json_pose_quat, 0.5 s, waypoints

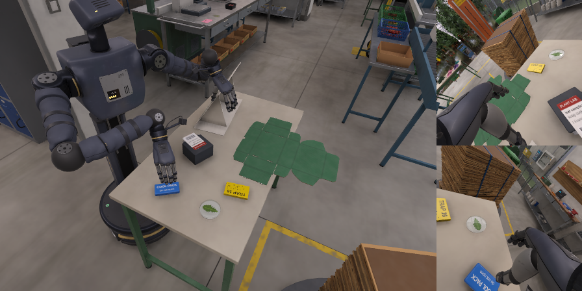R 500 -23 965, 1 0 -100, 92 -39 0, 71, tips 15 7 126, 21 91 126, 4 96 125, -12 98 122, -28 99 105. L 393 366 1064, 0 0 -100, -100 0 0, 96, tips 15 12 123, 21 -106 124, 4 -106 125, -13 -107 122, -28 -104 102. Base. Camera 1086 -374 1721, -51 54 -68, 70 71 4
{"right": {"position": [0.500, -0.023, 0.965], "rotation": [0.000, 0.834, 0.551, 0.003], "gripper": 0.071, "thumb": [0.015, 0.007, 0.126], "index": [0.021, 0.091, 0.126], "middle": [0.004, 0.096, 0.125], "ring": [-0.012, 0.098, 0.122], "little": [-0.028, 0.099, 0.105]}, "left": {"position": [0.393, 0.366, 1.064], "rotation": [0.000, 0.707, -0.707, 0.000], "gripper": 0.096, "thumb": [0.015, 0.012, 0.123], "index": [0.021, -0.106, 0.124], "middle": [0.004, -0.106, 0.125], "ring": [-0.013, -0.107, 0.122], "little": [-0.028, -0.104, 0.102]}, "base": [0.000, 0.000, 0.000]}

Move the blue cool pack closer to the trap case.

{"right": {"position": [0.456, -0.021, 0.852], "rotation": [0.000, 0.880, 0.475, -0.001], "gripper": 0.086, "thumb": [0.015, -0.004, 0.124], "index": [0.021, 0.097, 0.125], "middle": [0.004, 0.097, 0.125], "little": [-0.028, 0.098, 0.106]}, "left": {"position": [0.393, 0.366, 1.065]}}
